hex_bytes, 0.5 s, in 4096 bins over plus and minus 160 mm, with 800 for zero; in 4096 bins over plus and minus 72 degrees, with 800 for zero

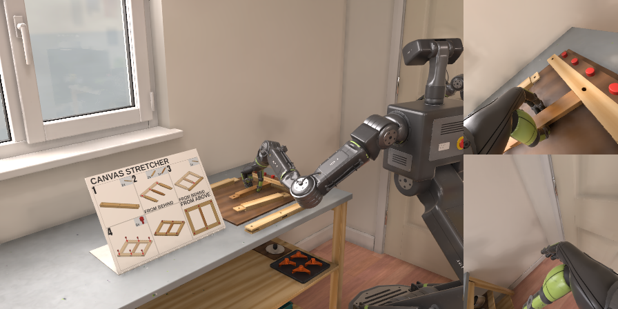R 840 423 2022, -79 61 1, 17 21 96, 96, tips 15 -12 123, 21 106 124, 4 106 125, -13 107 122, -28 104 102. L 78 689 1726, 0 100 0, 69 0 -73, 29, tips 14 -25 124, 23 -69 126, 6 -69 125, -10 -43 56, -22 -42 51. Base. Camera 712, -1 30 95, 100 2 0

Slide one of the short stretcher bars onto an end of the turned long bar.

7FD8068008008008000008008008008008008008008008008008008008008008008068087FD80080080082380C8318018107C58018007C8800802818841806822859800800800
